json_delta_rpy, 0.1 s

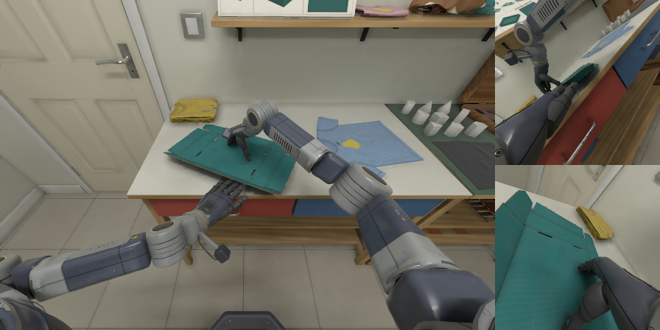R 668 34 822, 0 -1 -100, 82 58 -1, 96, tips 9 -12 122, 21 106 124, 4 108 125, -13 107 122, -28 104 102. L 421 60 784, 32 -17 -93, -82 44 -36, 26, tips 55 -104 74, 29 -143 97, 3 -148 109, -18 -143 100, -40 -123 85. Base. Head 0 46. Camera 112 1 1316, 70 0 -72, 0 -100 0

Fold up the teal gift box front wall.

{"right": {"thumb": {"thumb_x": 1.4, "thumb_y": -0.3, "thumb_z": -0.1}}, "left": {"position": {"x": 2.9, "y": -1.2, "z": -1.3}, "grip": 0.33, "index": {"index_x": -0.9, "index_y": -1.2, "index_z": -1.1}, "middle": {"middle_x": 0.2, "middle_y": -0.8, "middle_z": -1.8}, "ring": {"ring_x": -0.2, "ring_y": -0.8, "ring_z": -1.9}}}
